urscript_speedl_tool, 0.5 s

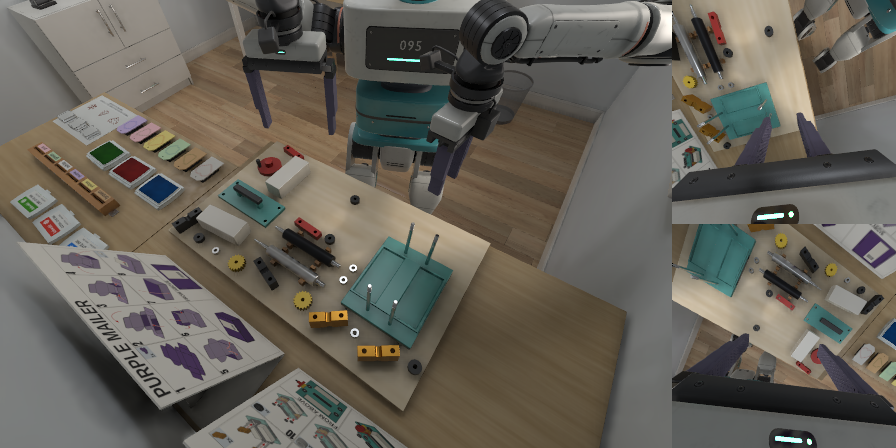R -96 383 536, 0 100 0, -97 0 22, 128. L 184 437 417, 0 100 0, 69 0 73, 48. Base. Camera 681, -4 81 59, 100 5 0

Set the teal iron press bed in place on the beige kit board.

speedl(in_tool([0.068, -0.051, 0.030, 0.02, 0.09, -0.03]), a=5) # right
rq_move(100) # right
speedl(in_tool([-0.012, -0.020, 0.019, -0.01, -0.01, -1.23]), a=5) # left
rq_move(200) # left
set_base([0.000, 0.000, 0.000])
